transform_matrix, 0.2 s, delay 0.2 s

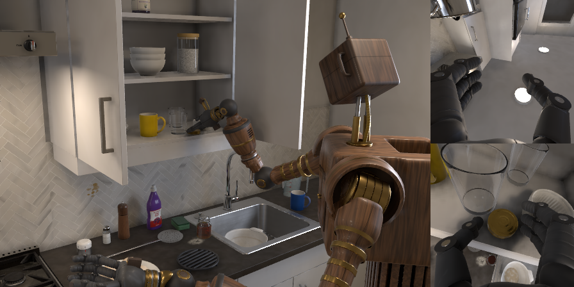R 670 -496 538, 69 -54 -47, -47 -84 27, 61, tips 0 -41 145, 23 38 146, 0 38 146, -23 38 146. L 730 579 414, 88 40 26, -44 89 13, 66, tips 0 42 145, 23 -41 146, 0 -41 146, -23 -41 146. Camera 320 1378 918, 13 -96 -23, -99 -14 1
right matrix: 0.541 -0.474 0.695 0.670 -0.037 -0.838 -0.544 -0.496 0.840 0.269 -0.471 0.538; gripper: 0.061; thumb: 0.000 -0.041 0.145; index: 0.023 0.038 0.146; middle: 0.000 0.038 0.146; ring: -0.023 0.038 0.146
left matrix: 0.178 -0.440 0.880 0.730 0.230 0.888 0.398 0.579 -0.957 0.132 0.260 0.414; gripper: 0.066; thumb: 0.000 0.042 0.145; index: 0.023 -0.041 0.146; middle: 0.000 -0.041 0.146; ring: -0.023 -0.041 0.146

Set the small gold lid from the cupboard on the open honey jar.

right matrix: 0.538 -0.474 0.697 0.677 -0.034 -0.838 -0.544 -0.501 0.842 0.269 -0.467 0.528; thumb: 0.000 -0.040 0.145; index: 0.023 0.038 0.147; middle: 0.000 0.038 0.147; ring: -0.023 0.038 0.147
left matrix: 0.179 -0.440 0.880 0.730 0.230 0.888 0.398 0.579 -0.957 0.131 0.260 0.414; gripper: 0.067; thumb: 0.000 0.043 0.145; index: 0.023 -0.042 0.147; middle: 0.000 -0.042 0.147; ring: -0.023 -0.042 0.147
